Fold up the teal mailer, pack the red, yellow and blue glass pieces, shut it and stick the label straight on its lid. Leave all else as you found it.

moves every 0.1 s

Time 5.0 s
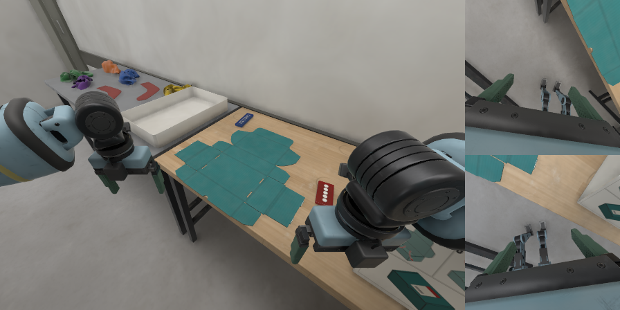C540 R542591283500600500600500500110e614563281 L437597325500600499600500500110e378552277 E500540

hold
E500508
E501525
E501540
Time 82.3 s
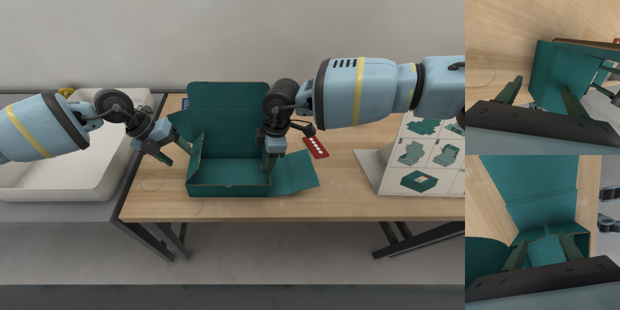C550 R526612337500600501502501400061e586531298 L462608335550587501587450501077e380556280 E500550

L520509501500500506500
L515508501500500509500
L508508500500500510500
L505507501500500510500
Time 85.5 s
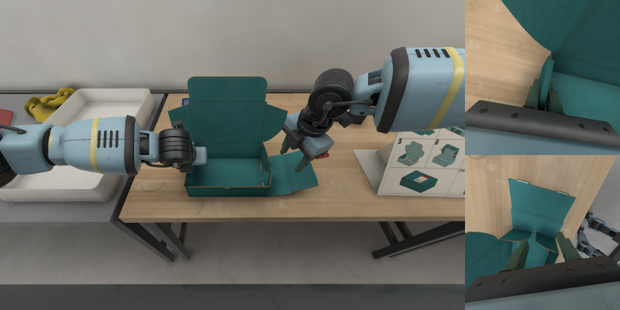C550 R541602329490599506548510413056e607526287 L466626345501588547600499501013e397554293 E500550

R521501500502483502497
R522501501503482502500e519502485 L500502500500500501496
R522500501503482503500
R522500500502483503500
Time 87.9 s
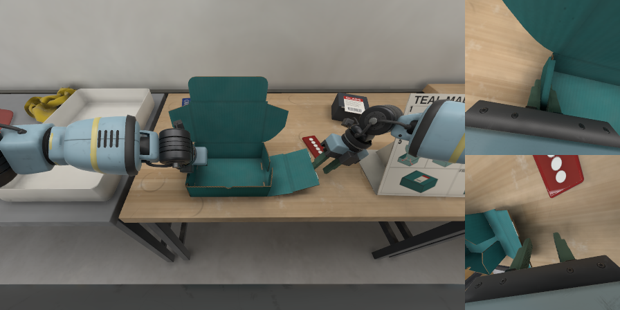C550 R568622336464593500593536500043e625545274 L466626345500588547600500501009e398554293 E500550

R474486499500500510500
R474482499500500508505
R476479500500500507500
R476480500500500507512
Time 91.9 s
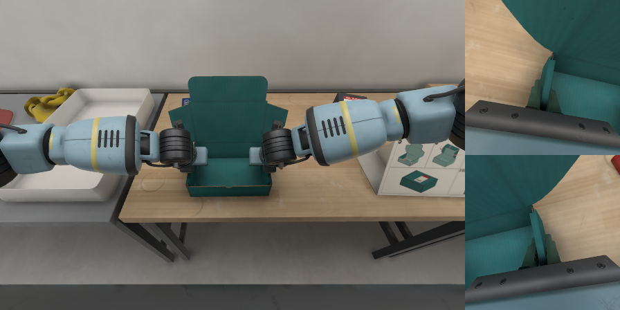C550 R525626345500588547600500500010e586536298 L466626345499588547600500501009e398554293 E500550

R499500500
R498500500499500499497
hold
R498500500500501500497
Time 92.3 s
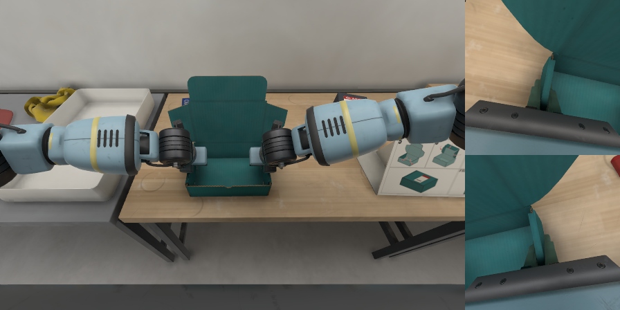C550 R525626345500588547600500500009e586536298 L466625345500588547600500501009e398553293 E500550

L501502500500500500500
hold
R499500500500500500506 L501501500500500500506
R500500502501500496500 L500501502501500504500
R502500504503500492500 L498501504503499507500
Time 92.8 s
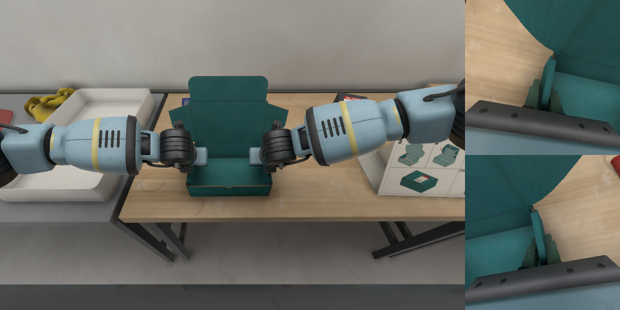C550 R525626346502588548600498501015e586536298 L466626345498588548600502501015e399553293 E500550

R503502503503500491500 L496502503503499509500
R505505501501501491500 L495505501501500509500
R504510500500501494500 L495509500500500506500
R503515500 L496514500
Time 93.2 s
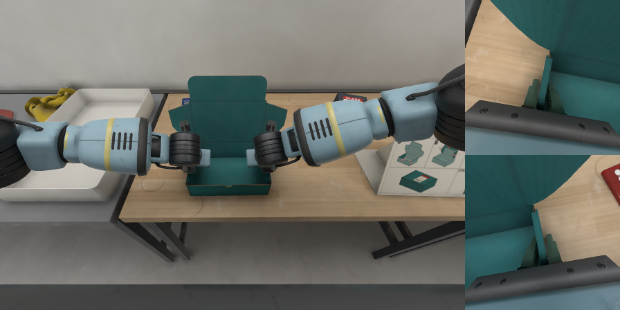C550 R526626347510586550599488501017e581536300 L465626346489586550599512501017e402553296 E500550

R502519500 L496519500
R502522500 L497521500
R502522500 L497521500
hold
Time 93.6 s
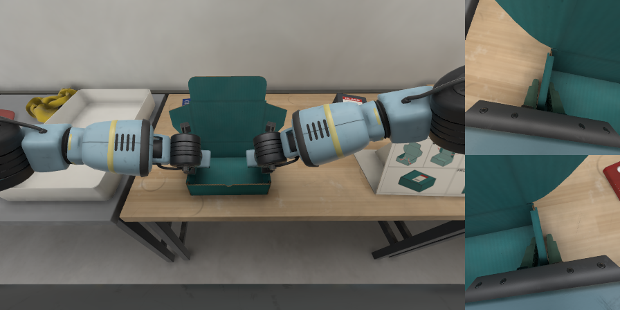C550 R526628348510587549599488501017e581538301 L465628347489586549599512501017e403555297 E500550

L497518501
hold
hold
R502518502503500498513 L497517502502500502513
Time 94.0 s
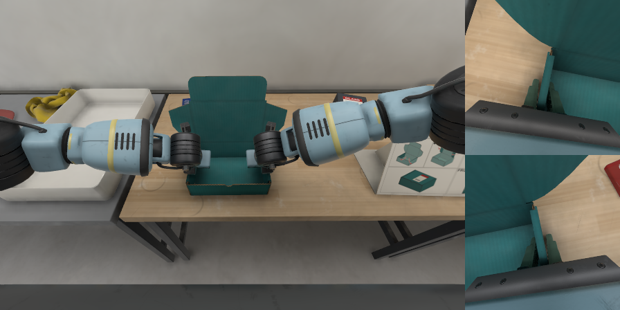C550 R526628347510587548599488501017e581537301 L465628347489587548599512501016e403554296 E500550

hold
hold
hold
R502517502
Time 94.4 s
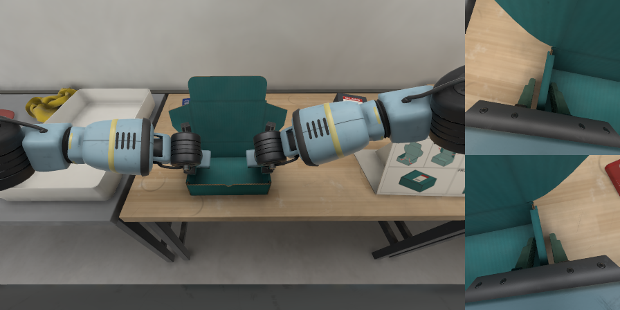C550 R526628347510588547599488501030e581537301 L465628346489587547599512501030e403554296 E500550

hold
R502516502 L497514503
R501511502504501500500 L498509503503500499500
R500505502504501502504 L499503503503500497504
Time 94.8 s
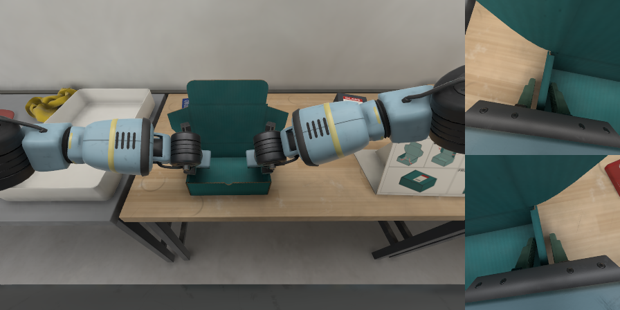C550 R526628347510588547599488501030e581537301 L465628346489588547599512501030e403554296 E500550

R498498502504500505500 L501496503504500495500
R497493502504500506500 L501491503504499494500
R498493502 L501492502503500496500
hold
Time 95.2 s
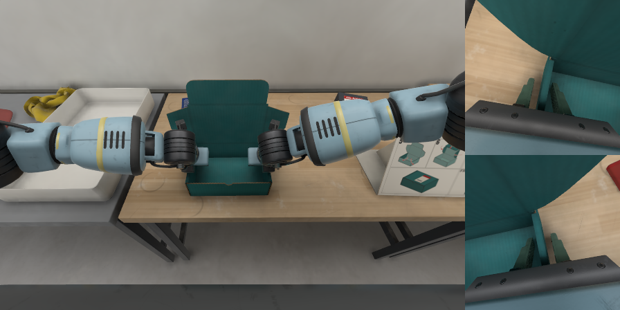C550 R525625346505587550600495500034e584536299 L466625346495587549600505502034e400553294 E500550

hold
hold
hold
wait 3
R500502499 L500502500
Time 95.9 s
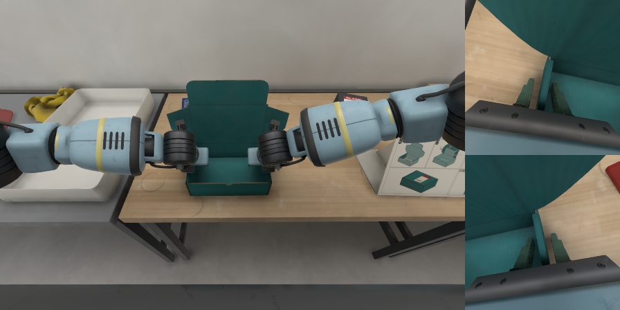C550 R525625346505586550600494500034e584536299 L466625346495586550600505501034e400553294 E500550

hold
R500501499
hold
hold
R500483500 L500483500
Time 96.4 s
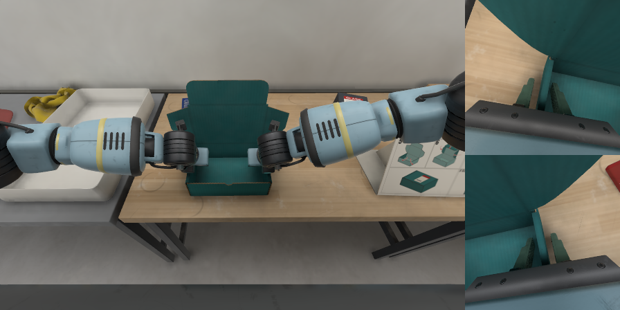C550 R525625346505586550600494500034e584536299 L466626346495586550600505501034e400554294 E500550

R500465500 L500465499
R500455500e507470493 L500456499
R502459498499502501504e507472493 L497459497499499500505
R509466495499512503500 L482466487496496499500
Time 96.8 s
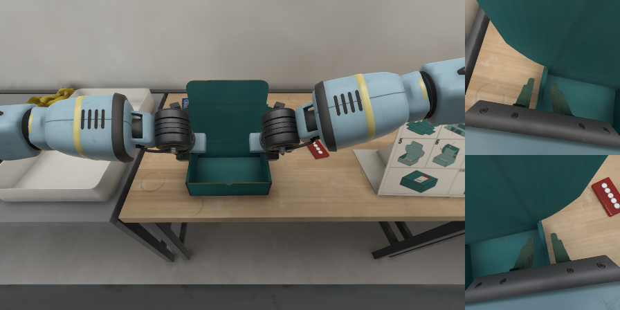C550 R526609346504586550600495499036e587525296 L465609345495587550600505502034e397545293 E500550

R517475491500523506505 L465473474494494498508
R521480489500529508500 L456479467492492497500
R522481490500529508504 L455481465492492496504e460487468
R523484492499529508500 L455485464491492497500
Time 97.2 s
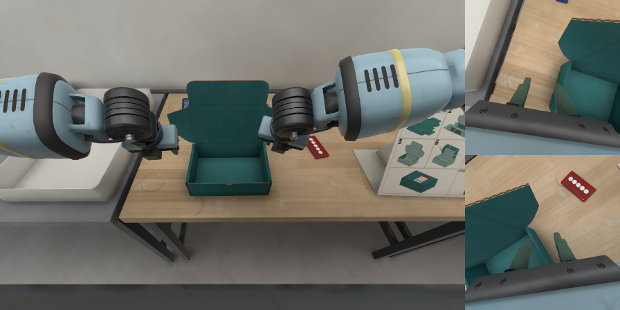C550 R534599342514587547592506462045e593521293 L449599333494591540599501512046e381539282 E500550

R523486494499529507503e510492493 L454489463491491497504
R522488496500529507500 L454493463491491497500
R521491497500529507504 L453496463492492497504
R521495498500529508500 L453498462492493498500
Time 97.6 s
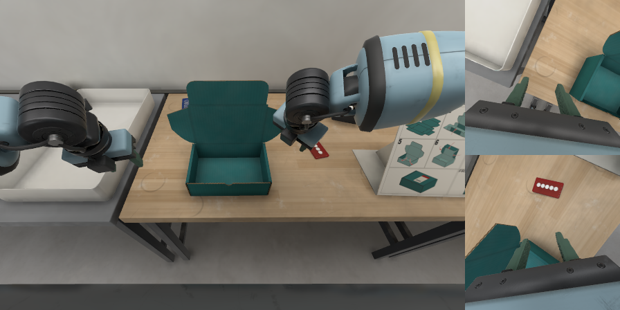C550 R543594340522590538567515427052e598519290 L429595317494596528597499524054e365538263 E500550

R521497500500529508503 L454498461492493498504
R520499501499529508500 L454498461492492498500
R519501502499529508504e508502496 L454498462492492497503
R520502504500529507500 L454498462493493497500
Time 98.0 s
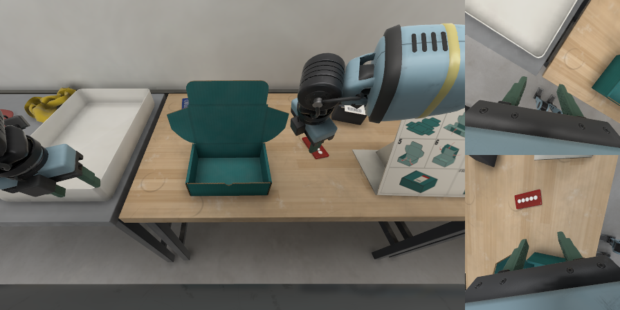C550 R552593340525593527527520406059e602521288 L409593300496598517594498535061e354541239 E500550

R521502506500529507503 L455497462493493498504
R521503507500529508500 L455497462493493498500
R522505508500528508504 L455498462492493498503
R520504509500528507500e506505498 L455498462492493498500e504513449
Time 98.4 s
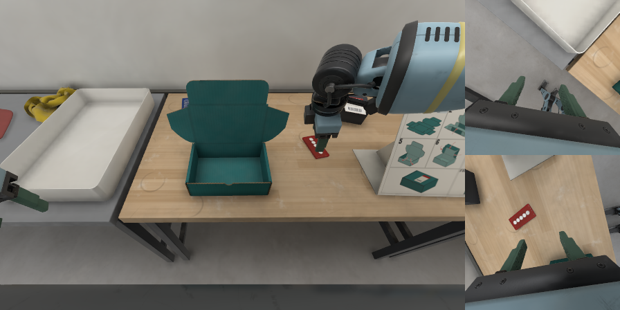C550 R561594343523596516482520404066e606523286 L390592283498600507590498544068e352545214 E500550

R518504510500529507503 L458497464493493498500e506513456
R518506513500529508500 L474499478
R520509516500529508504 L490500492498498500500
R520514521500528508500
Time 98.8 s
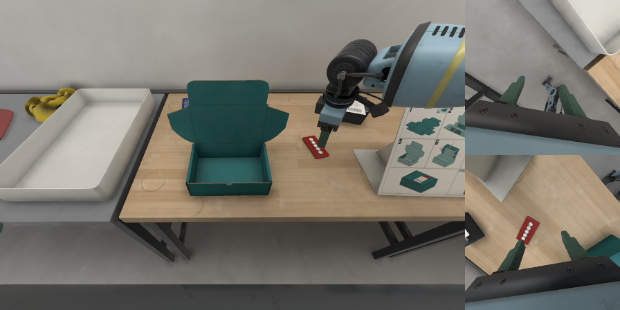C550 R570596348517598507441516421073e608527286 L378591273501600500587499550068e354549201 E500550

R519520524500528508503
R515525526500529508500
R512528528500529507504
R508532531500528507500
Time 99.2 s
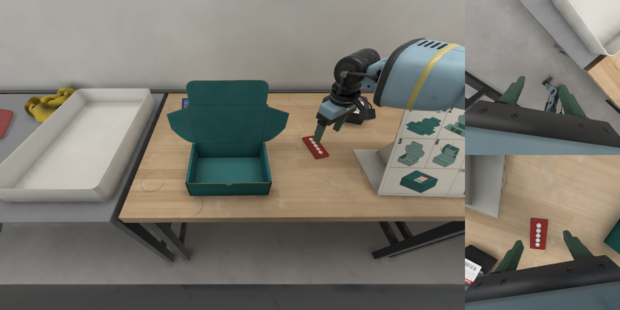C550 R577606359507600501412506453080e604536290 L378591274500600500586500550068e354549202 E500550

R505533531500526507500
R502522520501516504500
R500507507501506501500
hold
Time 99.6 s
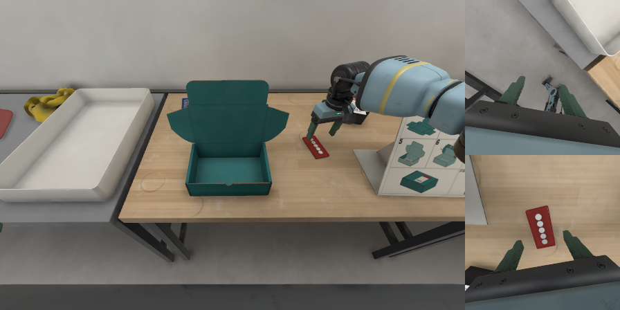C550 R578615368500600500403500478080e596544295 L378591274500600500586500550068e354549201 E500550

hold
hold
hold
R500500501 L500499501
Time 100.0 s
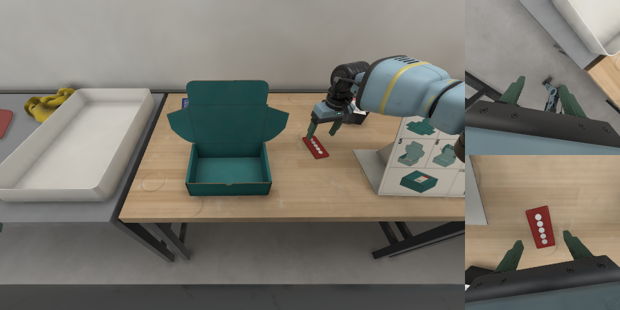C550 R578615368500600500403500477080e596544295 L378591274500600500586500550068e354549201 E500550

R500499501
hold
hold
R502516501
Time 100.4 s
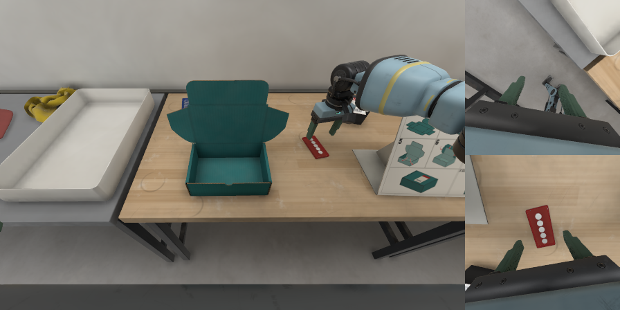C550 R578616368500600500403500477080e596544295 L378591274500600500586500550068e354549202 E500550

R504532501500499501500
R503534500
R501525501
R500516500
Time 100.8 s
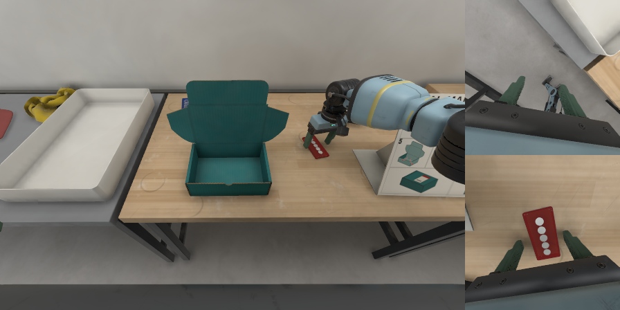C550 R579628368499600500403499477080e593551296 L378591274500600500586500550068e354549202 E500550

R500510500
R500505500
hold
hold
